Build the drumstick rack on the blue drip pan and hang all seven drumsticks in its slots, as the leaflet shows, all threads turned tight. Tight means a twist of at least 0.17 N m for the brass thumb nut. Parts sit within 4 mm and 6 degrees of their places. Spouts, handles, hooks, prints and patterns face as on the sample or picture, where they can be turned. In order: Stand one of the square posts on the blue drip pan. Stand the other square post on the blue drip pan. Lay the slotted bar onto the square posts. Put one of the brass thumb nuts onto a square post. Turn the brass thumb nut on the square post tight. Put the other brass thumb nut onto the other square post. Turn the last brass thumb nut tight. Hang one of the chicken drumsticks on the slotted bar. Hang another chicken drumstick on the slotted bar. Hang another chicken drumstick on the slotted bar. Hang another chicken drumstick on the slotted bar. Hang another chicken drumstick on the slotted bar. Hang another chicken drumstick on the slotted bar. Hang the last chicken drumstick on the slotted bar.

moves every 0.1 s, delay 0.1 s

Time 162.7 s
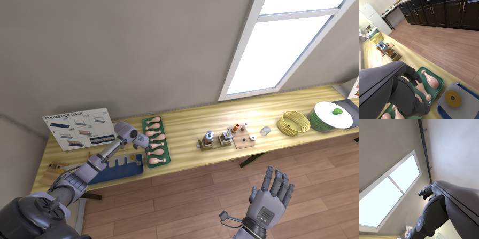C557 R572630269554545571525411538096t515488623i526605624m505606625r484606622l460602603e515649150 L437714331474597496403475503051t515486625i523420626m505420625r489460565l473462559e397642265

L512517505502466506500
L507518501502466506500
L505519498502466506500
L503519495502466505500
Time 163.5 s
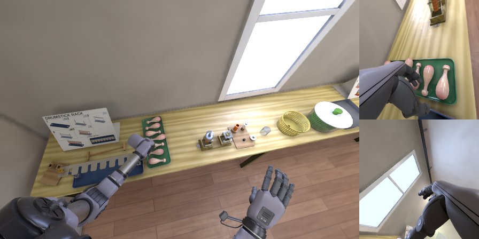C557 R572630269554545571525411538096t515488623i526605624m505606625r484606622l460602603e515649150 L444729330477594473453465419051t515486625i523420626m505420625r489460566l473462559e416652252

L508517489508469501500
L507515489508474501500
L506512491508479500500
L504508493506486500500
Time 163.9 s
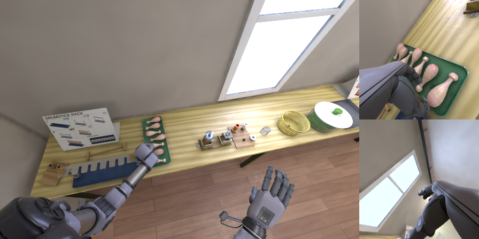C557 R572630269554545571525411538096t515488623i526605624m505606625r484606622l460602603e515649150 L448736326488596475495475403051t515486625i523420626m505420625r489460566l473462559e424654244

L503505495504492500500
hold
L500501500500499500500
hold
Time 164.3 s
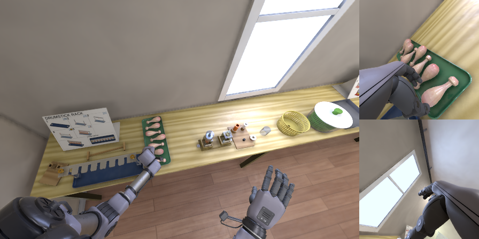C557 R572630269554545571525411538096t515488623i526605624m505606625r484606622l460602603e515649150 L450738324492598480509481402051t515486625i523420626m505420625r489460566l473462559e427654240

hold
L498510498
L497519497
L497522497
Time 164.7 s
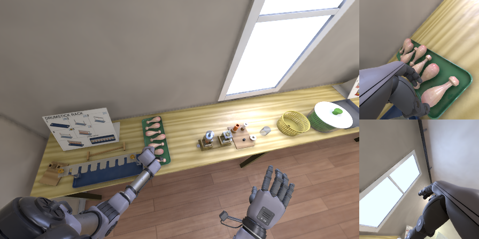C557 R572630269554545571525411538096t515488623i526605624m505606625r484606622l460602603e515649150 L449740324491598480510481402051t515486625i523420626m505420625r489460566l473462559e427654241

L498521497
L499519497
L499517496
L499510498
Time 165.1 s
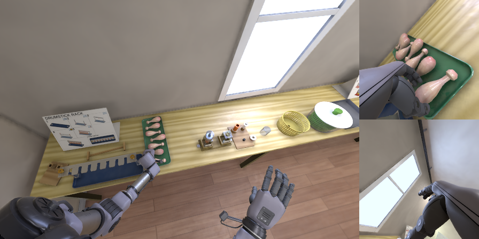C557 R572630269554545571525411538096t515488623i526605624m505606625r484606622l460602603e515649150 L448749322491598480510481402051t515486625i523420626m505420625r489460566l473462559e430654244

hold
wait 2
Lt500498500i500502500m500501500
Lt500495500i500505500m500505500
hold
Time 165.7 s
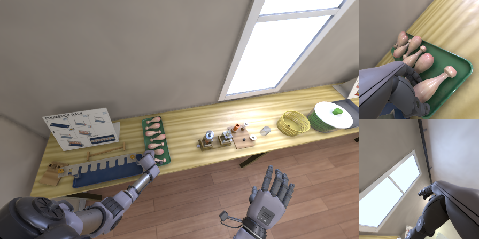C557 R572630269554545571525411538096t515488623i526605624m505606625r484606622l460602603e515649150 L448752322491598480510481402051t515486625i523421626m505420625r489460566l473462559e431654245

Lt500495500i499506500m500505500
Lt500495500i499506500m500505500
Lt500500499i500501500
Lm500505500
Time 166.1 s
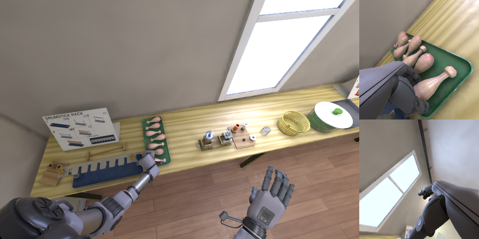C557 R572630269554545571525411538096t515488623i526605624m505606625r484606622l460602603e515649150 L448752322491598480510481402041t515482625i523426626m505426625r489460566l473462559e431654245

Lt500496499i500504499m500501500
Lt501490499i499506499m500502499r500500499l500500499
Lt501485498i499508499m500503499r500500497l500500497
hold
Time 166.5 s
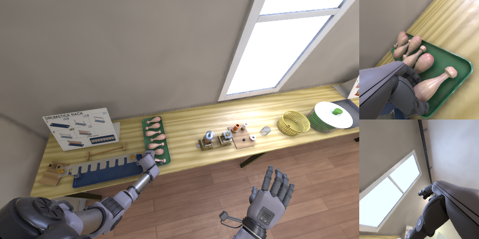C557 R572630269554545571525411538096t515488623i526605624m505606625r484606622l460602603e515649150 L448752322491598480510481402039t515482624i523427625m505428625r489460566l473462559e431654245

Lm500504499r500500497
L500498500m500505498r500500497l500500498
L500487500l500500498
L500474499500501501500r500500497l500500498
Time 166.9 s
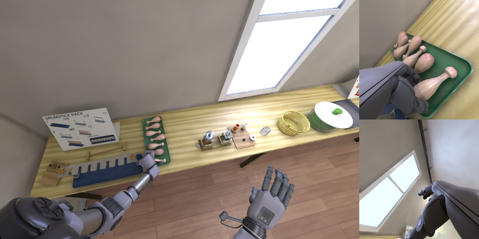C557 R572630269554545571525411538096t515488623i526605624m505606625r484606622l460602603e515649150 L448752322491598480510481402038t515480624i523427626m505428625r489460562l473462556e431654245

L499468493500509506500m500504499r500499497l500499498
L498469486499519512500
L496480481497525515500r500499497l500499498
L493493480496528517500
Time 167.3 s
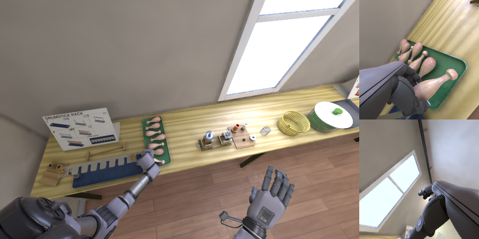C557 R572630269554545571525411538096t515488623i526605624m505606625r484606622l460602603e515649150 L447739319479596482497481402038t515480624i523427626m505428625r488459558l473461553e426654236

L490499478496529518500
L489501477496528518500i499508498r500499499l500499499
L485501476495528519500
L482501476493528520500
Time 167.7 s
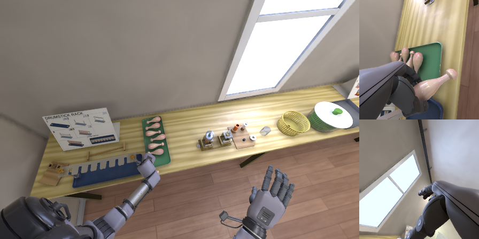C557 R572630269554545571525411538096t515488623i526605624m505606625r484606622l460602603e515649150 L442737310449586492464470412038t515480624i523427626m505428625r488458556l472461552e426653227

L478500478492527520500
L475499481492525521500
L471499482491524522500
L468499482490523523500
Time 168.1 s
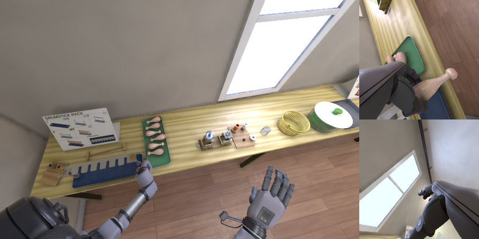C557 R572630269554545571525411538096t515488623i526605624m505606625r484606622l460602603e515649150 L431736301425565510445447436038t515480624i523427626m505428625r488458556l472460551e424651219

L465497484489522523500
L464496485488521524500
L462494487487520525500
L460493487486520526500
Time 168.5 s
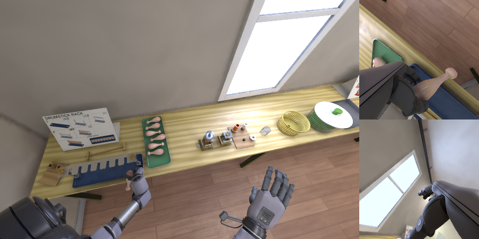C557 R572630269554545571525411538096t515488623i526605624m505606625r484606622l460602603e515649150 L416734294413540530451420465038t515480624i523427625m505428625r488458556l472460551e419649215

L459491488486519525500
L459490488485517525500
L459489489484517526500
L459489488483516526500
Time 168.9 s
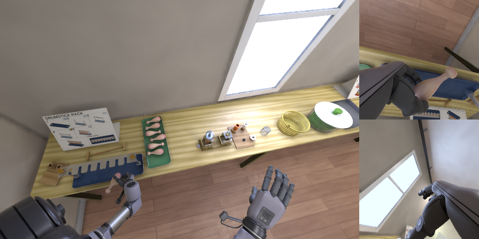C557 R572630269554545571525411538096t515488623i526605624m505606625r484606622l460602603e515649150 L398729290415514550481402495038t515480624i523427625m505428625r488458556l472460551e412647213

L460489488483516525500
L460488488482515525500
L461487488481514525500
L461487489480514525500
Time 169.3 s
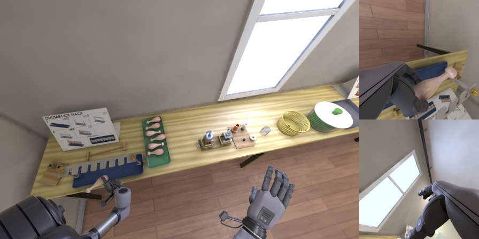C557 R572630269554545571525411538096t515488623i526605624m505606625r484606622l460602603e515649150 L381724285427499568521405521038t515480624i523427625m505428625r488458556l472460551e404644211

L461487489480513524500
L462485490480512525500
L463485490480512524500
L463485491480511524500
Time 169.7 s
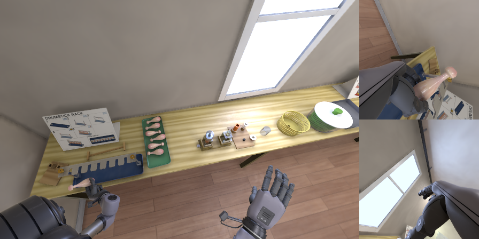C557 R572630269554545571525411538096t515488623i526605624m505606625r484606622l460602603e515649150 L364718281444497583560430538038t515480624i523427625m505428625r488458556l472460551e396640211

L461484493479511525500
L464484495479510524500
L467485497481508522500
L471487499484506518500
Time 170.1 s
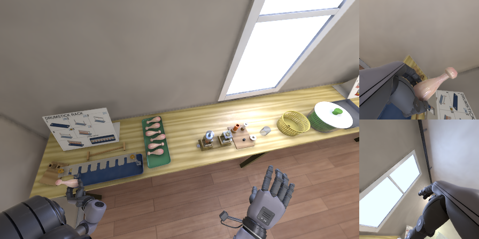C557 R572630269554545571525411538096t515488623i526605624m505606625r484606622l460602603e515649150 L348711279459507591586471542038t514480624i523427625m505428625r488458556l472460551e387635211

L479491501488505514500
L485494501492503510500t503488498r500499500
L492496501495502506500
L495497501497501503500
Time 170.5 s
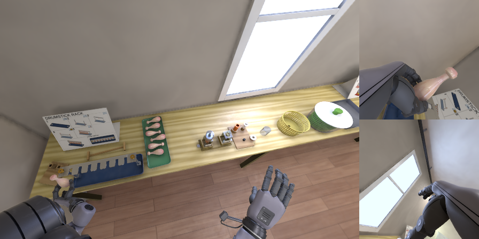C557 R572630269554545571525411538096t515488623i526605624m505606625r484606622l460602603e515649150 L339707279463516592593499537038t514480624i523427625m505428625r488457556l472460551e383632213

hold
L500500500500500500500
L500500500
hold
hold
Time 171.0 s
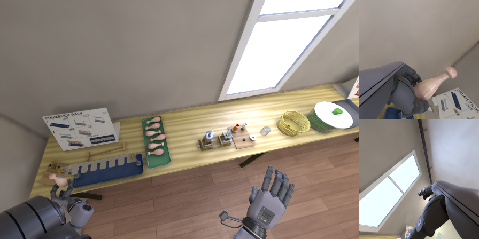C557 R572630269554545571525411538096t515488623i526605624m505606625r484606622l460602603e515649150 L337707279464517592593503536038t515480624i523427625m505428625r488457556l472460551e382631213

R500504500e500504500 L500504500e500504500
R500511500e500511500 L500511500e500511500
R500519500e500518500 L500518500e500518500
R500524500e499520500 L500523500e502523501
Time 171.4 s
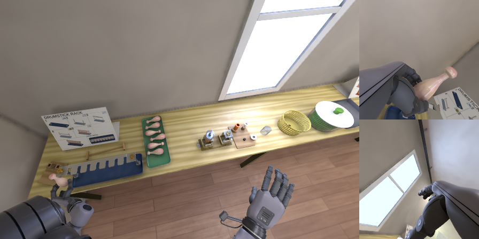C558 R573632268554545571525411538096t515488623i526605624m505606625r484606622l460602603e516651149 L339709277464517592593503536038t515480624i523427625m505428625r488457556l472460551e383633212

R500525500e498521499 L500525500e503525502
R500522500e499520500 L500522500e502522501
R500520500e500520500 L500520500e500520500
R500520500e500521500 L500520500e500520500
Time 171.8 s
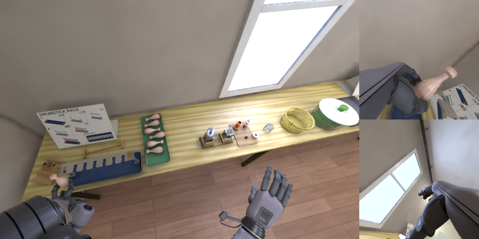C558 R575632265553545572525411538096t515488623i526605624m505606625r484606622l460602603e519649145 L340710273463517591593503537038t515480624i523427625m505428625r488457556l472460551e387633208

R500519500e500520500 L500519500e500519500
R500520500e500520500 L499520500e500520500
R500519500e500520500 L499519499e499519499
R500516500e501521500 L500516500e497517497
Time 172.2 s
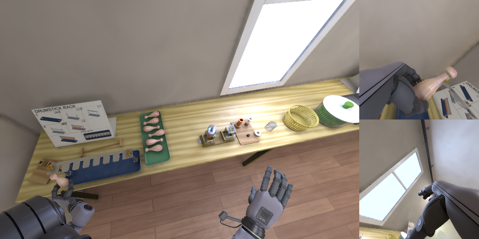C558 R571635269553545571525411538096t515488623i526605624m505606625r484606622l460602603e514651150 L336712277463517591593503537038t515480624i523427625m505428625r488457556l472460551e383635213

R500509500e502517501 L500508500e495510496
hold
hold
hold
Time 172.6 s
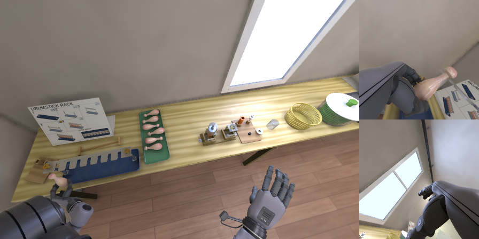C558 R576631268553545572525411538096t515488623i526605624m505606625r484606622l460602603e521651149 L342708276463517591593503537038t515480624i523427625m505428625r488457556l472460551e386633210

L500501500
hold
L500501505501500500500
L499502514502500500500
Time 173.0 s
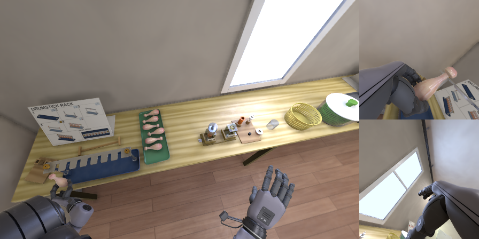C558 R576631268553545572525411538096t515488623i526605624m505606625r484606622l460602603e520651149 L341709276463517591593503537038t515480624i523427625m505428625r488457556l472460551e387633210

L498502520502500500500
L496501521
L496500520
L496500519
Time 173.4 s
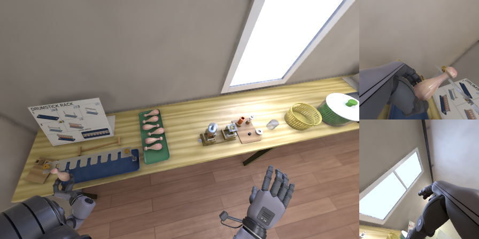C558 R576631268553545572525411538096t515488623i526605624m505606625r484606622l460602603e520651149 L340709284463515592593502537038t515480624i523427625m505428625r488457556l472460551e387636216

L497500517501500500500
L497501514502500500500
L498502510503500500500
L498503506504500501500
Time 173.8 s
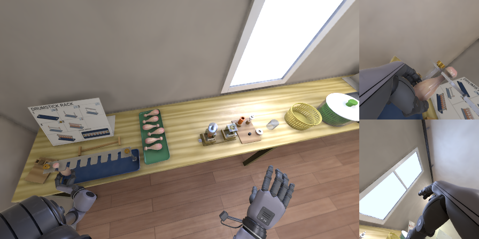C558 R576631268553545572525411538096t515488623i526605624m505606625r484606622l460602603e521651149 L339710291463513592593501537038t515480624i523427625m505428625r488457556l472460551e388638221

L499503504505500501500
L500503503505500501500
L500503502504500501500
Lt501488498
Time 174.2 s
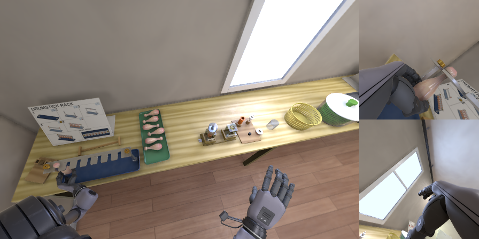C558 R576631268553545572525411538096t515488623i526605624m505606625r484606622l460602603e520651149 L339711293463506593593500537038t515480624i523427625m505428625r488457556l472460551e392641226

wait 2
Lt500494499i500504499m500502499
Lt501500500i500501500m500501500
Lt500501500i500499500m500499500
Lm500499500
Lt500501500i500499500m500498500
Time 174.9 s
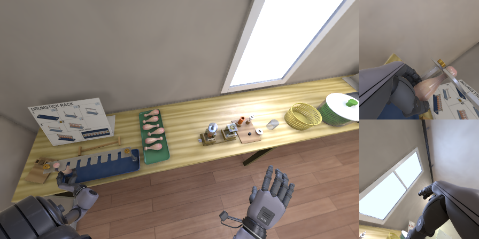C558 R576631268553545572525411538096t515488623i526605624m505606625r484606622l460602603e520651149 L339711293463505593593500537041t516482624i523426625m505427625r488457556l472460551e393642227

Li500499500
Lt500505500i501495500m500495500
L500500500501500500500i501495500m500494500r500502504l500501504
Lt499503500r500501505l501502505
Lt499500500r500501505l501502506
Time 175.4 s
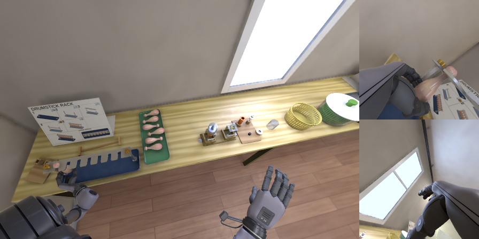C558 R576631268553545572525411538096t515488623i526605624m505606625r484606622l460602603e520651149 L339711293463504593593500537050t516487624i523421625m505422625r488458558l473461553e393642227

L502500494r500501505l500501504
L507499482r500501505l500500503
L519500474502497498500r500501504l500500502
L536501473505492495500
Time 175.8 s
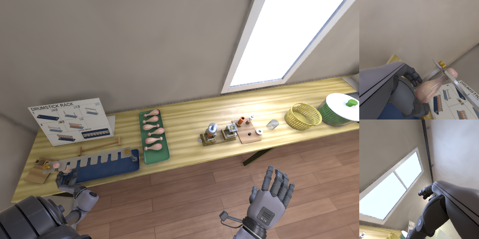C558 R576631269553545572525411538096t515488623i526605624m505606625r484606622l460602603e521651149 L340711290463504593593499537051t515486624i523420625m505421625r489459564l473462558e393641224

L551503483508487491500r500501501
L559505495511482487500
L563505504511479484500
L565506508509478481500
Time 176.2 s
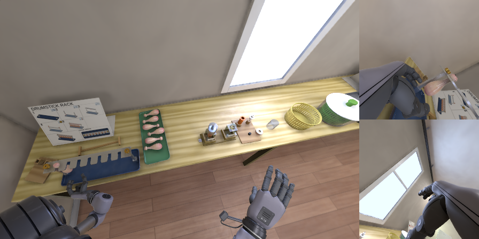C558 R576632268553545571525411538096t515488623i526605624m505606625r484606622l460602603e520651149 L363712282443500582580479556051t515486624i523420625m505421625r489460566l473462559e405646215

L563506509506479480500
L562504511504481479500
L561503513502483477500
L559502513499485476500
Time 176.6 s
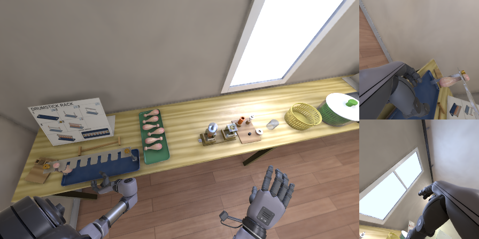C558 R576631268553545571525411538096t515488623i526605624m505606625r484606622l460602603e520651149 L387714284424513564553455572051t515486624i523420625m505421625r489460566l473462559e416651217

L560501514497486475500
L559501515496489475500
L558499516495492474500
L555498517493495474500
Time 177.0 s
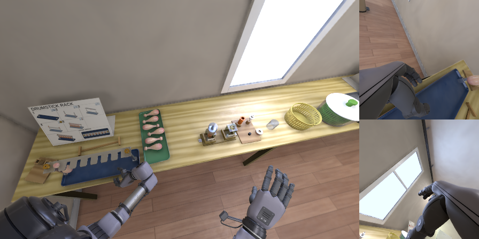C558 R576631268553545572525411538096t515488623i526605624m505606625r484606622l460602603e520651149 L414716290424545546517445582051t515486624i523420625m505420625r489460566l473462559e429655222

L553497522493499474500
L550496528494502474500
L545497536494505475500
L538498544496507475500
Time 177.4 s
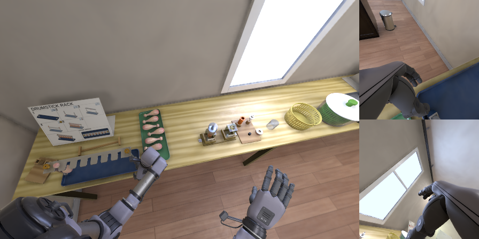C558 R576631268553545572525411538096t515488623i526605624m505606625r484606622l460602603e520651149 L441716301451578538492453588051t515486624i523420625m505420625r489460566l473462559e438656236

L533498548497508475500
L528498548498509477500
L524498543499508479500
L519497536500506482500
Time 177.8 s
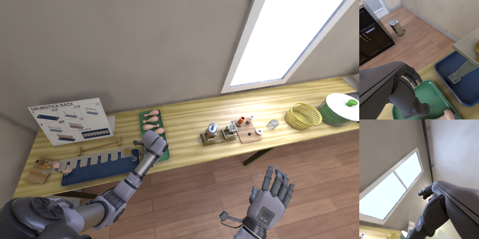C558 R576631268553545572525411538096t515488623i526605624m505606625r484606622l460602603e521651149 L456716318482591538488460591051t515486624i523420625m505420625r489460566l473462559e436655250

L512498525500503487500
L508498517500502491500
L504499509500501495500
L501500504
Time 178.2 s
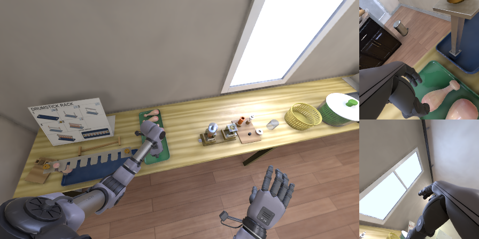C558 R576631268553545572525411538096t515488623i526605624m505606625r484606622l460602603e521651149 L463715330503592538485463592051t515486624i523420625m505421625r489460566l473462559e434653262

hold
hold
L500507506494501499500
L500514512488501499500
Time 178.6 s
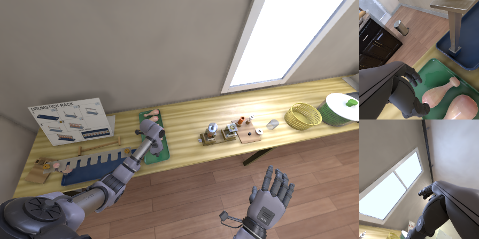C558 R576631268553545572525411538096t515488623i526605624m505606625r484606622l460602603e520651149 L464715331505592538485463592051t515486624i523420625m505421625r489460566l473462559e434652263

L500518515487501499500
L500520511490501499500
L501521507
L502518504499500500500
